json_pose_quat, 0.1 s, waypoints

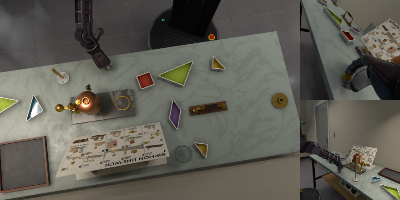R 516 -286 19, -1 0 -100, 50 86 0, 18, tips 13 23 104, 20 53 106, 5 54 106, -8 34 55, -18 33 50. Base. Camera 815 53 1266, -16 -6 -98, -36 93 0
{"arm": {"position": [0.516, -0.286, 0.019], "rotation": [0.003, -0.262, -0.965, 0.001], "gripper": 0.018, "thumb": [0.013, 0.023, 0.104], "index": [0.020, 0.053, 0.106], "middle": [0.005, 0.054, 0.106], "ring": [-0.008, 0.034, 0.055], "little": [-0.018, 0.033, 0.050]}, "base": [0.000, 0.000, 0.000]}

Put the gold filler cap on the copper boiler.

{"arm": {"position": [0.517, -0.287, 0.021], "rotation": [-0.001, -0.262, -0.965, -0.001], "gripper": 0.001, "thumb": [0.014, 0.037, 0.100], "index": [0.019, 0.045, 0.103], "middle": [0.005, 0.047, 0.102], "ring": [-0.009, 0.034, 0.052], "little": [-0.018, 0.033, 0.048]}, "base": [0.000, 0.000, -0.001]}
